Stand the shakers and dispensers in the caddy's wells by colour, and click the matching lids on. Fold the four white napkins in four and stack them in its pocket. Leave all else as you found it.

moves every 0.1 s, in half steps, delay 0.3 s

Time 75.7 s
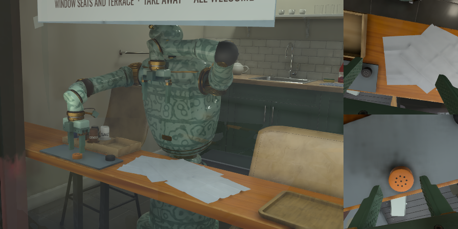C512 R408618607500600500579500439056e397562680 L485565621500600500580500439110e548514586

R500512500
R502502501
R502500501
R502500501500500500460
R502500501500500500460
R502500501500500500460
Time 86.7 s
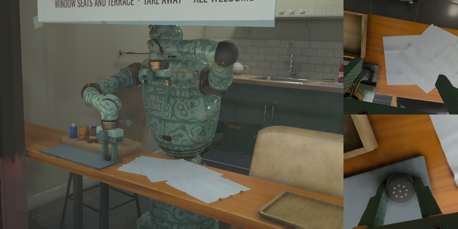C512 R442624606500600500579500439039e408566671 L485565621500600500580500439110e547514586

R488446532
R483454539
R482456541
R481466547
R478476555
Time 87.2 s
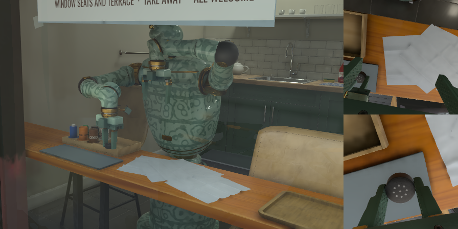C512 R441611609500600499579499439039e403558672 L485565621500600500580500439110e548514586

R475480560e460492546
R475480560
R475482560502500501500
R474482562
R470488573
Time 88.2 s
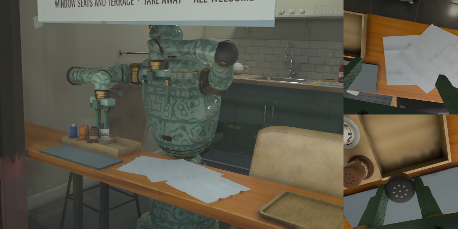C512 R426600643500600499579499439039e381549704 L485565621500600500580500439110e548514586

R463498592e489500603
R464500590502500501500
R468510584
R474518571
R484514542
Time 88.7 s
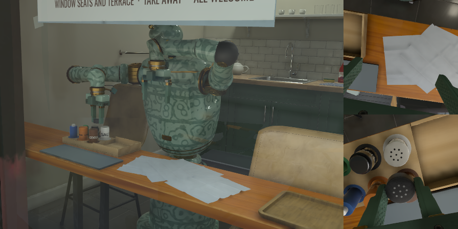C512 R417599665500600499579499439039e376550726 L485565621500600500580500439110e548514586

hold
R499500502502500501500
R500498500
hold
R502500501
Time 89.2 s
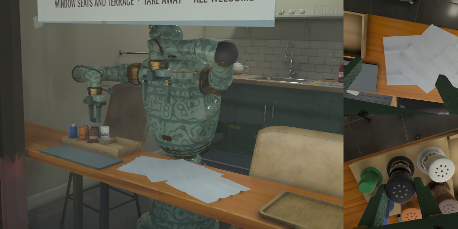C512 R411602679500600499579499439039e377551744 L485565621500600500580500440110e548514586

R500508500
R500514500
R500518500
R500518500
R500514500
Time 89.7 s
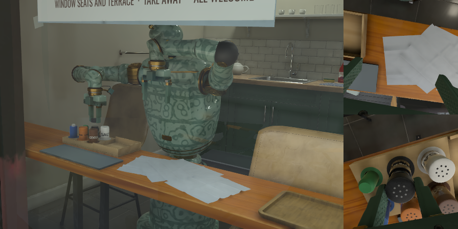C512 R411603679500600500579500439039e377551744 L485565621500600500580500439110e548514586

R500510500
R502510501
R502510501
R500510500
R499510502
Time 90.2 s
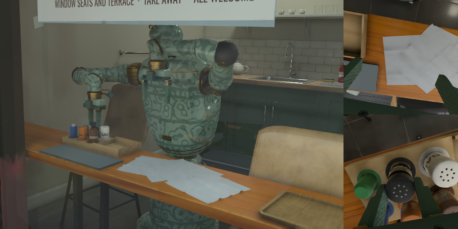C512 R411607679500600500579500439039e378553744 L485565621500600500580500439110e548514586

R501510503
R502512501
R502518501
R502520501
R501520503
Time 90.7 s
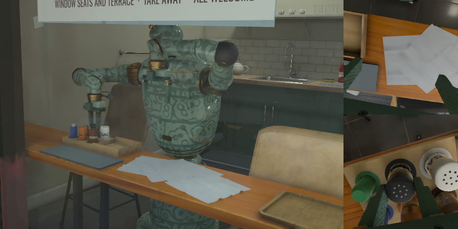C512 R411609679500600499579500439039e378554744 L485565621500600500580500439110e548514586

hold
hold
R501508503
R501498503
R502490501
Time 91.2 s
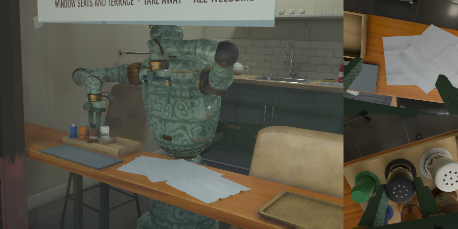C512 R411610679500600499579500439039e378554744 L485565621500600500580500439110e547514586

R502486501
R502488501
hold
hold
hold
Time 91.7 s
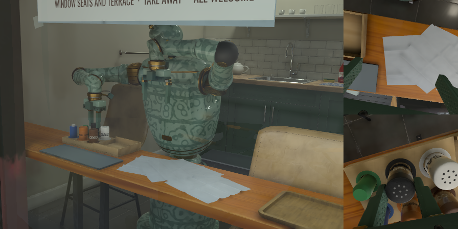C512 R411608679500600500579500439039e378553744 L485565621500600500580500440110e548514586

R500506500
R500512500500500500513
R502510501
hold
hold
R500494500
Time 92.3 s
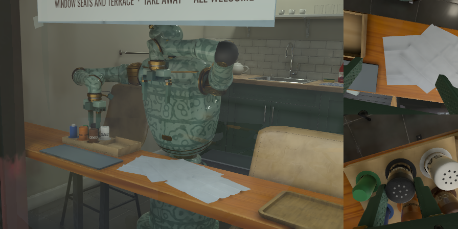C512 R411609679500600500579500439043e378554744 L485565621500600500580500439110e548514586

R500470500
R502448501
R502460501
hold
hold
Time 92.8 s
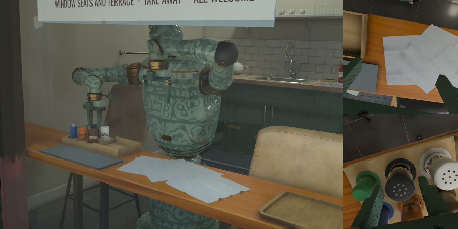C512 R411607679500600500579500439052e378553744 L485565621500600500580500439110e548514586

hold
R506466501500500500509 L513494533
R512432500500500500518 L525490567
R513420501 L531486580
R513426501 L528488573
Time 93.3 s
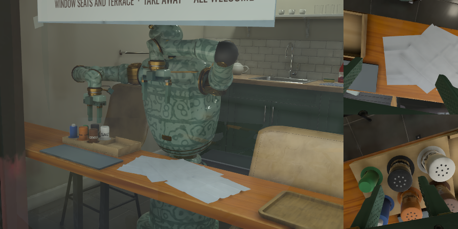C512 R411602679500600500579500439052e377551744 L485565621500600500580500439110e548514586

R509454501 L517494545
R504484500 L506498518
hold
hold
B500501500
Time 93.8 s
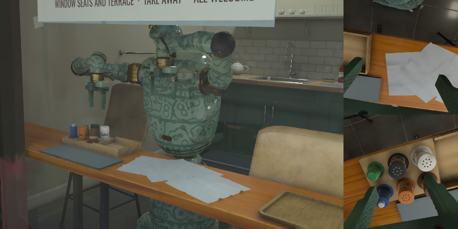C512 R414585679500600500579500439070e377542741 L491563637500600499580500439110e545506591

B500507500
B500518500
B499531500
B499542500
B499550499
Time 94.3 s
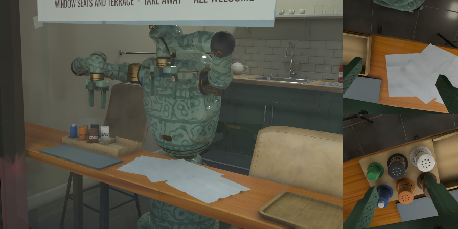C512 R415585678500600500579500439070e380541739 L492563637500600500580500439110e548506588

B499555499
B499558499
B499557499
B498552500
B498544500
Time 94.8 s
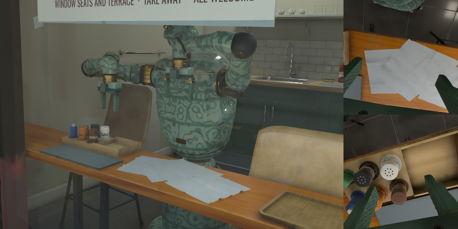C512 R433585665500600500579500439070e397541727 L510563623500600500579500439110e564506576

R499500502498500499500 B499534500
B500522500
hold
hold
L498498503
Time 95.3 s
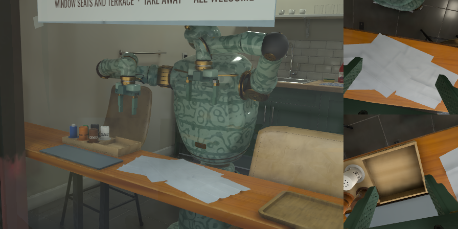C512 R455585649500600500579500438070e419542711 L532563607500600500579500439110e586506560

hold
hold
hold
hold
B501504506
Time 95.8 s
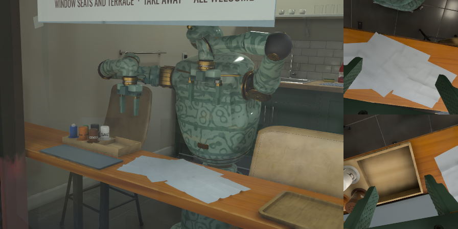C512 R456585648500600500579500438070e419542711 L532563607500600500579500439110e586506560

B502513520
B504523537
B506532552
B506537560
B506537559
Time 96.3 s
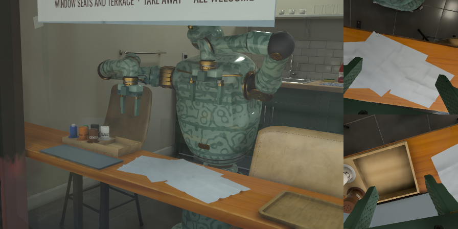C512 R458585644501600499580499441070e420542705 L535563605500600499581500441110e591506558

B506533553
B504524539
B502513520
hold
hold
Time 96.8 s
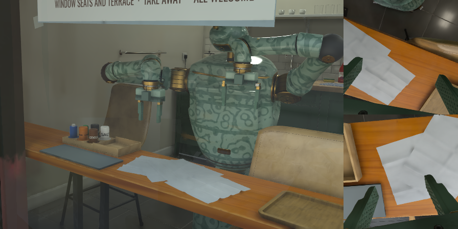C512 R483585610500600500591500458070e433542663 L567563587500600500591500459110e630506554

hold
hold
hold
hold
R505502489500486500500 L493510496500504500495
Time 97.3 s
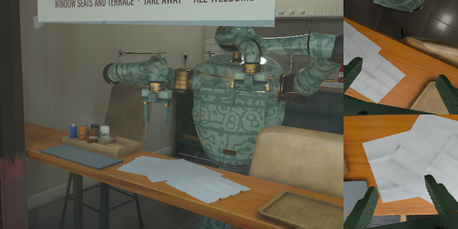C512 R487585606500600500592500461070e436542656 L572563585500600500593500462110e637506554

R511504478500470500497 L488522488500508500490
R513506475500464500500 L484526483500510500500
R511506474500466500500 L483524485500508500495
R511506474500466500500 L484524488499508502500
R513506475500466500500 L486526489499510502496
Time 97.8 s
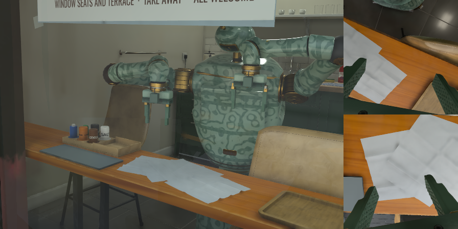C512 R488586603500600500596500471067e436542653 L571565584500600500591500459100e635508553

R513506475500466500500 L485526486500510500500
R511504474498466499496 L485524486500508500495
R511504474498464499500 L485524486500508500500
R513506475500464500500 L485524486499510502495
R513506475499466502500 L485524486499510502500
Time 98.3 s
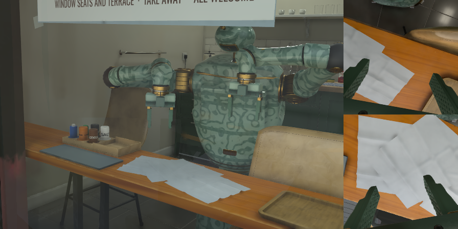C512 R492588595500600501600500507065e439546643 L566573580500600500587500451086e630515548

R511506474499466502500 L484524488500510500495
R511504474500466500500 L484526488500508500500
R511504474500466500496e512522472 L485526486499508502495
R513506475498466499500 L485524486499510502500
R513506475498466499500 L485524486500510500495
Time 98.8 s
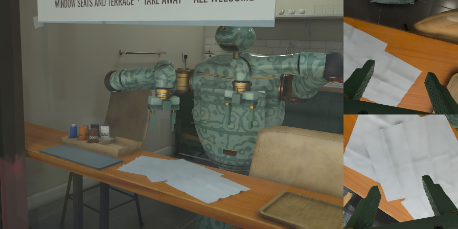C512 R495589589500600500593500536063e441548636 L562579576500600500583500444076e627520546

R510506476500466500500 L484524488500508500500e486532492
R511506474500466500497 L484524488499508502495
R513506475499466502500 L485524486499508502500
R513506475499466502500 L485524486500510500496
R511506474498464499500 L484524488500510500500
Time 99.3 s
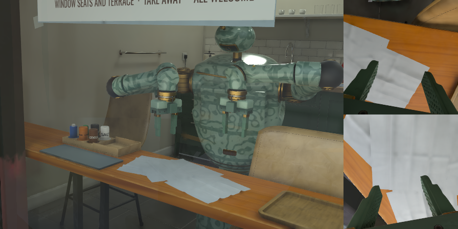C512 R498591582500600500577499564059e445553629 L558587572500600500578500438066e624528544

R511506474498464499500 L482526487499508502495
R515506472500466500500 L485526486499508502500
R518508466500466500496 L485524486500510500495
R519510465500464500500e524512472 L485524486500510500500
R518510466500464500500 L483524485499508502495
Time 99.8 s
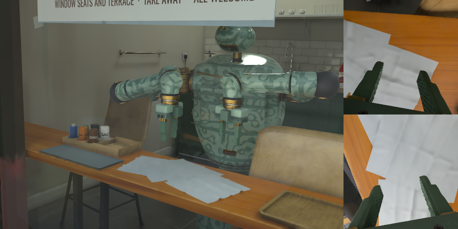C512 R501593574500600500549500587056e451559621 L553594568500600500572500431052e620536542

R518508466497466501500 L485524486499508502500
R521508466498464499497e524508475 L486524489500508500500
R519510465500464500500 L490514494
R519510465500464500500 L497504498499502502500
R520508468498466499500
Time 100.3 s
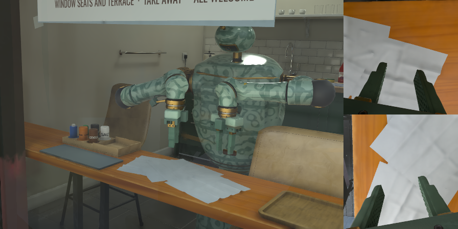C512 R506595565500600501520499598052e456562614 L549601564500600500566500425042e617542542

R520508468498464499497e527508479
R519510465497464501500e530506478 L501498503
R517510464497464501500
R518510466500466500500
R518510466500466500500e531504479
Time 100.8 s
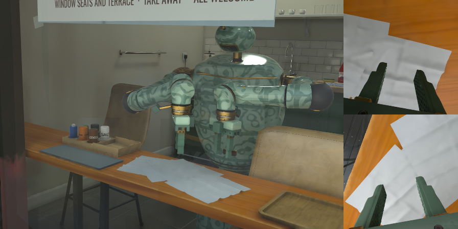C512 R511598556501600501486499599046e464564607 L548603563500600500565500424042e617544542

R519510465498464499500
R519508465498464499496
R519510465498464499500
R517508468497468501500
R511504481497480501500e520502491
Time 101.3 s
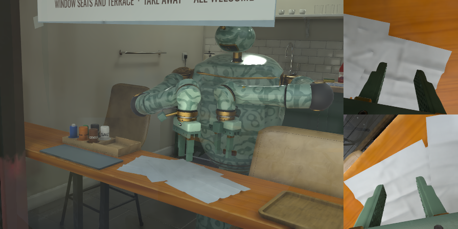C512 R516601546500600501454499589046e474566601 L548603563500600500565500424042e617544542

hold
hold
R501500503500500500500
hold
hold
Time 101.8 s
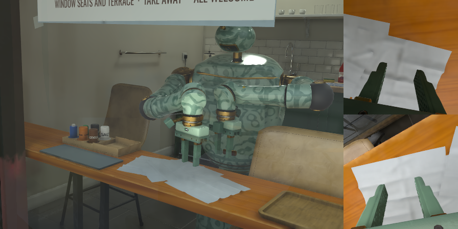C512 R520603539500600500435500576042e481568598 L548603563500600500565500424042e617544542

R500498500
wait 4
L502498501
hold
hold
hold
R502526501 L500524500
R502552501 L500550500
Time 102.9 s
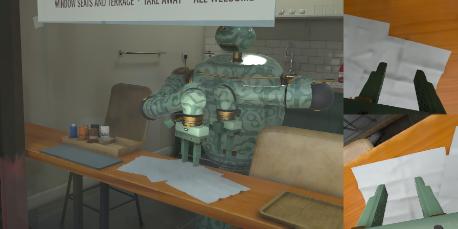C512 R520603539500600500435500576042e481568598 L548603563500600500565500424042e617544542

R500564500 L503562499e500552500
R500562500 L503560499e501552503
R502562501 L501562498
R502556501 L500558500
R502540501 L502540501
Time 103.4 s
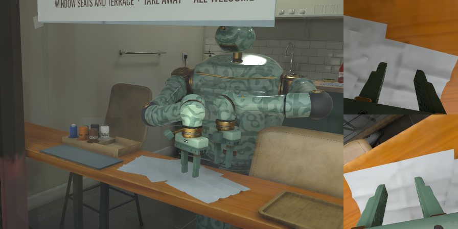C512 R520614539500600500435500576042e483574599 L549613563500600500565500424042e617550542

R502520501 L502520501
R502508501 L500508500
R500508500 L499508502
R500510500 L499508502
R500508500 L500508500
